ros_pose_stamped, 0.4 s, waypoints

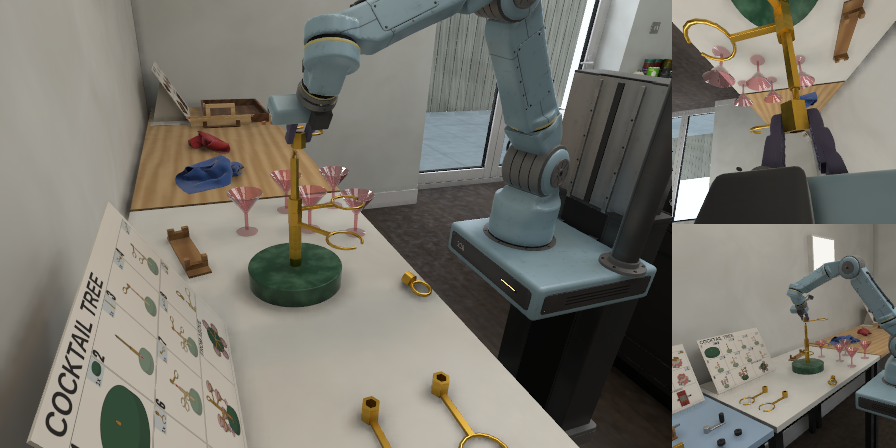R 593 -21 319, 7 -55 -83, 99 14 0, 24. Camera 797 760 524, -30 -85 -43, -95 31 3
pose: {position: {x: 0.5928, y: -0.0206, z: 0.3191}, orientation: {x: 0.627, y: 0.722, z: -0.193, w: 0.219}}
gripper: {position: 0.0237}

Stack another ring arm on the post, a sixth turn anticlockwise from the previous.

pose: {position: {x: 0.5990, y: -0.0291, z: 0.3081}, orientation: {x: 0.625, y: 0.721, z: -0.199, w: 0.223}}
gripper: {position: 0.0000}
